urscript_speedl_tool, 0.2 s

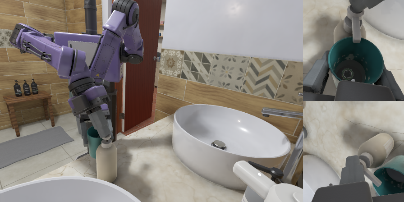R -114 239 378, 47 85 -24, -85 51 13, 0. L -150 306 434, 36 61 -70, -88 -2 -47, 70. Camera 413, 3 34 94, 100 -8 0

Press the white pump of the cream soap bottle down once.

speedl(in_tool([0.009, -0.035, -0.070, 0.00, 0.00, 0.00]), a=5) # right
rq_move(255) # right
speedl(in_tool([0.000, 0.000, 0.000, 0.00, 0.00, 0.00]), a=5) # left
rq_move(73) # left
